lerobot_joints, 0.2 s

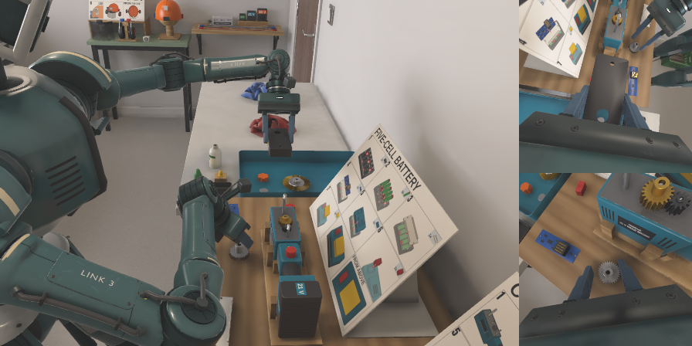R joints 64 9 -90 104 -143 71 54, 403 125 900, 40 39 -83, 70 -71 0, 45. L joints 75 62 -65 69 -66 94 -81, 507 368 1037, -1 -57 -82, -100 0 0, 57. Torso joints 430. Base. Camera 390 -604 1511, 6 86 -51, 100 -5 4
{"right_j1.pos": 64.3, "right_j2.pos": 8.8, "right_j3.pos": -90.3, "right_j4.pos": 104.4, "right_j5.pos": -142.9, "right_j6.pos": 71.3, "right_j7.pos": 54.4, "right_grip.pos": 41, "left_j1.pos": 74.9, "left_j2.pos": 61.6, "left_j3.pos": -65.2, "left_j4.pos": 69.0, "left_j5.pos": -66.4, "left_j6.pos": 94.0, "left_j7.pos": -81.3, "left_grip.pos": 52, "t1.pos": 429.9, "forward.pos": 0.0, "left.pos": 0.0, "turn_left.pos": 0.0}

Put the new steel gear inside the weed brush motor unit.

{"right_j1.pos": 62.3, "right_j2.pos": 9.0, "right_j3.pos": -91.8, "right_j4.pos": 103.4, "right_j5.pos": -145.3, "right_j6.pos": 69.6, "right_j7.pos": 54.8, "right_grip.pos": 35, "left_j1.pos": 74.9, "left_j2.pos": 61.6, "left_j3.pos": -65.2, "left_j4.pos": 69.1, "left_j5.pos": -66.4, "left_j6.pos": 94.0, "left_j7.pos": -81.3, "left_grip.pos": 43, "t1.pos": 429.9, "forward.pos": 0.0, "left.pos": 0.0, "turn_left.pos": 0.0}
